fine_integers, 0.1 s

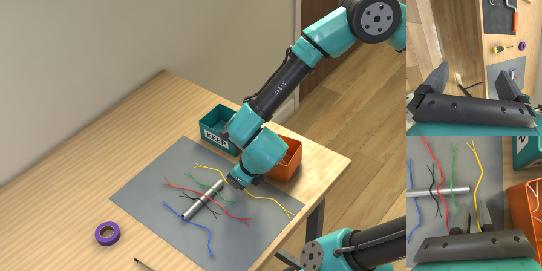R 707 -25 849, 46 -23 -86, -43 -90 1, 20. L 546 383 967, 65 8 -76, 60 -67 44, 94. Camera 502 836 1879, 22 -68 -70, -97 -20 -11
70706,-2536,84948,28415,-6391,7863,2024,54605,38263,96688,25029,11580,9751,9400

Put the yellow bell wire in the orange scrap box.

71082,-2663,83471,28368,-6504,7842,2024,54597,38282,96690,25027,11580,9750,9400
